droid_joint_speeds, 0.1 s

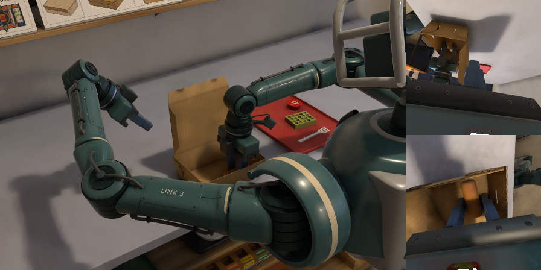R joints 91 10 -97 91 91 -83 -8, 423 28 14, -1 0 -100, -100 1 1, 34. L joints 82 41 -62 64 115 -97 -71, 551 211 156, -10 -66 -75, 99 -14 -1, 0. Torso joints 257. Base. Camera -361 672 789, 69 -47 -55, -56 -83 0

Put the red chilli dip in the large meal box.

[0.00, 0.00, 0.00, 0.00, 0.00, 0.00, 0.00, 0.69, 0.00, 0.00, 0.00, 0.00, 0.00, 0.00, 0.00, 1.00, 0.000, 0.000, 0.000, 0.00]
